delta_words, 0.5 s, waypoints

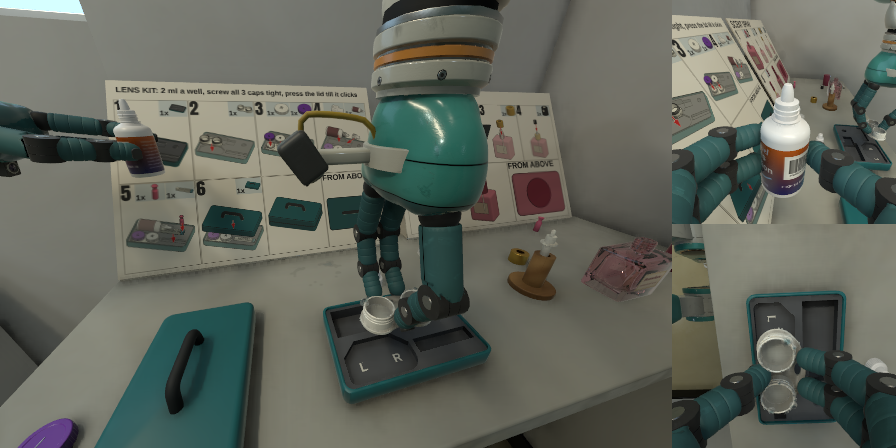R 50 137 144, 0 100 0, -26 0 96, 18, tips 0 -18 146, 12 17 147, -12 17 147. L -224 33 260, 94 18 30, 30 1 -95, 26, tips 0 22 145, 12 -21 146, -12 -21 146. Base. Head -14 26. Camera 217, 0 43 90, 100 0 0

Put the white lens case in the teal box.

R right 2 down 15 near 5 tipaway 0 close 15t500510497i500493497m500493497 L right 0 close 14t500488496i500509497m500511496 E500499
